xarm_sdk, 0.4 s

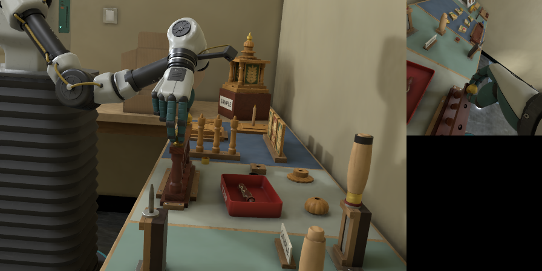R 500 -461 933, 1 0 -100, -12 -99 0, 23, tips 16 27 124, 24 65 125, 6 66 125, -10 42 56, -22 42 51. Base. Camera 569 -1233 1117, -2 97 -23, 100 4 7
arm.set_servo_cartesian([500.0, -460.9, 932.8, 179.8, -0.3, -6.8])
arm.set_gripper_position(208)
arm.move_thumb(15.6, 27.3, 124.4)
arm.move_index(23.7, 65.2, 125.2)
arm.move_middle(6.4, 66.4, 125.4)
arm.move_ring(-10.0, 42.5, 55.8)
arm.move_little(-21.9, 41.8, 50.6)
base.move(0.0, 0.0, 0.0)

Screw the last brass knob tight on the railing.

arm.set_servo_cartesian([499.4, -459.7, 932.3, 180.0, -0.1, -7.5])
arm.set_gripper_position(265)
arm.move_thumb(15.6, 23.9, 124.3)
arm.move_index(23.7, 68.3, 125.0)
arm.move_middle(6.4, 69.3, 125.2)
arm.move_ring(-10.1, 42.3, 55.6)
arm.move_little(-21.5, 41.8, 50.5)
